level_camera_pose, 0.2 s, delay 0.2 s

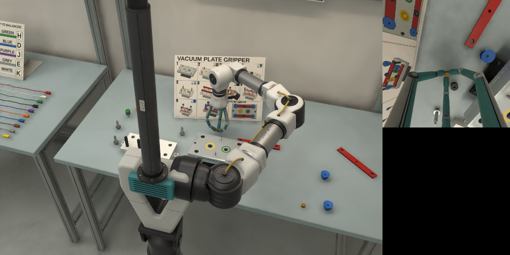R 95 1208 1281, 0 100 0, -30 0 -95, 10, tips 0 -9 199, 11 7 199, -10 6 199. Base. Camera 1246, -2 68 73, 100 2 0
R524802570500600500470500405010t500500500i500500500m500500500 B500500500

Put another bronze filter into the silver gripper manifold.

R511782553500600500470500405000t500513495i483490493m518490492
